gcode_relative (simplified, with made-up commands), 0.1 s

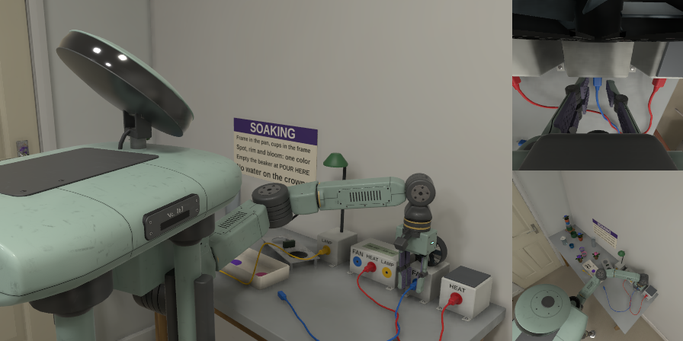R 670 -423 55, 2 0 -100, -36 -93 0, 29. Base. Camera -497 -547 603, 88 42 -23, 44 -90 0

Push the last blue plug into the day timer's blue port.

G91 G1 X-1.4 Y0.5 Z2.5
